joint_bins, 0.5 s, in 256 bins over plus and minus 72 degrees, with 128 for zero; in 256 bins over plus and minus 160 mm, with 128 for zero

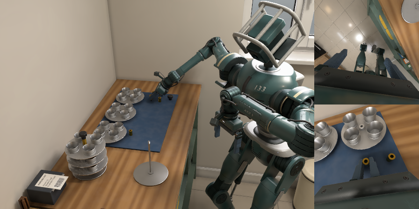R joints 82 118 -115 108 -148 29 72, 273 -669 40, 51 -47 -72, -67 -75 1, 17. L joints 109 42 -88 126 110 -93 84, 329 126 235, 0 0 -100, 0 -100 0, 110. Torso joints 415. Base. Camera 1014 917 1021, -38 -77 -51, -89 46 -4

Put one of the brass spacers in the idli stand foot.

123 131 137 131 136 130 122 0 128 128 128 128 128 128 128 255 128 128 128 128
